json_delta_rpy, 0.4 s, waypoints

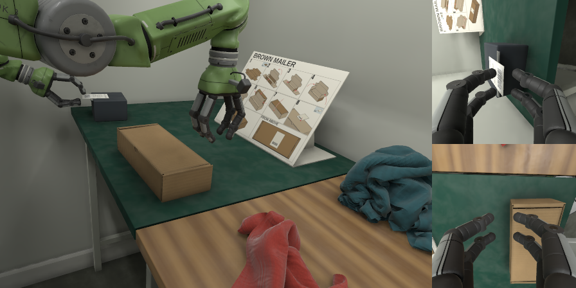R 508 -391 132, 0 0 -100, -82 58 0, 30, tips 18 -23 147, 18 23 146, -18 23 146, -18 -23 147. L 710 186 78, 64 -64 -42, -30 30 -91, 24, tips 19 20 147, 18 -20 147, -18 -20 147, -18 20 147. Base. Camera -110 -603 371, 88 30 -38, 36 -93 9

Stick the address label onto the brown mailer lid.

{"right": {"position": {"x": -0.2, "y": 0.0, "z": 0.0}, "index": {"index_x": 0.0, "index_y": 0.1, "index_z": 0.0}, "middle": {"middle_x": 0.0, "middle_y": 0.1, "middle_z": -0.1}, "ring": {"ring_x": 0.0, "ring_y": 0.4, "ring_z": -0.2}}, "left": {"position": {"x": 9.4, "y": -10.4, "z": -1.2}, "rotation": {"roll": 0.2, "pitch": 0.1, "yaw": 0.1}, "thumb": {"thumb_x": 0.0, "thumb_y": 0.4, "thumb_z": 0.5}, "index": {"index_x": 0.0, "index_y": -0.3, "index_z": 0.1}, "middle": {"middle_x": 0.0, "middle_y": -0.3, "middle_z": 0.1}, "ring": {"ring_x": 0.0, "ring_y": 0.3, "ring_z": 0.1}}, "base": {"forward": -0.1, "left": 0.1, "turn_left": 0.0}}
